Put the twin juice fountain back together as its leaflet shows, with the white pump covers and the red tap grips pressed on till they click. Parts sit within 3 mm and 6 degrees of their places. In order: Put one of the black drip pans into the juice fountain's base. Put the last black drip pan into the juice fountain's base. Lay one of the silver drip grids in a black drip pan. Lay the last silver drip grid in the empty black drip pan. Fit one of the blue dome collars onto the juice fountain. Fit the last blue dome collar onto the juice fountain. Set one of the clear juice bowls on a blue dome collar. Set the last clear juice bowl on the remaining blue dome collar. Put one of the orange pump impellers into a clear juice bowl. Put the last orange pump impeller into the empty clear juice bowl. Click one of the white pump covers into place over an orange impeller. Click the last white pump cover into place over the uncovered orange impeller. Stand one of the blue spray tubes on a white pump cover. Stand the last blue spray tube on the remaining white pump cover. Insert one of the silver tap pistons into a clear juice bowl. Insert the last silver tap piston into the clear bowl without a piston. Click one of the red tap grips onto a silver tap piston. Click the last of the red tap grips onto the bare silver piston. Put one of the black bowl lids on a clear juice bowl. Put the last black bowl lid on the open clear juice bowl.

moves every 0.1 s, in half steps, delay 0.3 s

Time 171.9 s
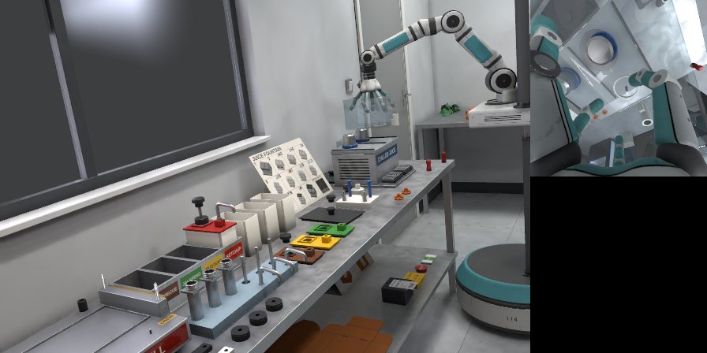C512 R622565871499600500583500444158t500388633i536489647m561584639r440584639l467490646e719474850

R504536502496502504500
R504526500
R504518502
R504512502
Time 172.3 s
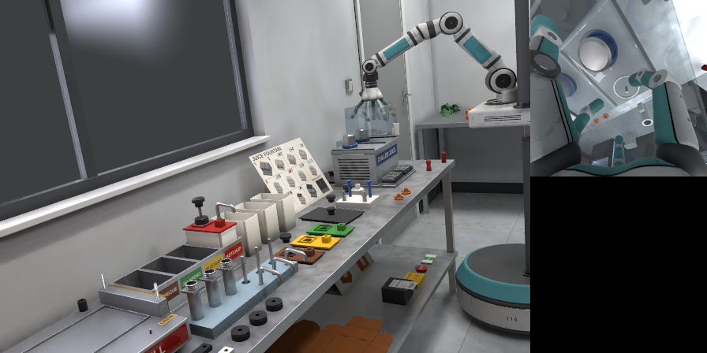C512 R623576871497600497582501443158t500388633i536489647m561584639r440584639l467490646e718475851

R504506502
R506504504500498500500
R506504508500496500500t500490492i509497500r490510491l488494501
R504504508500496498500i511496499m508513489r490510490l489493500
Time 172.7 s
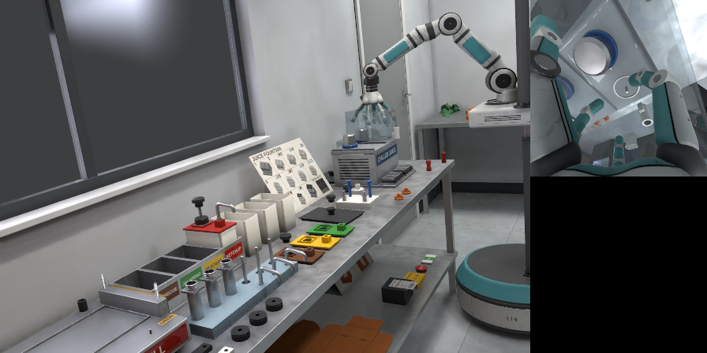C512 R623580871496600497582502443158t500388633i536489647m561584639r440584639l467491646e717476852

R502500504502500496500t500489491i510497499m509514488r489510490l490492500
R502500498506502496500t500488489r489511489
R500502494510502496500i513499500l488495500
R500500494t500490490i515500501l487498500
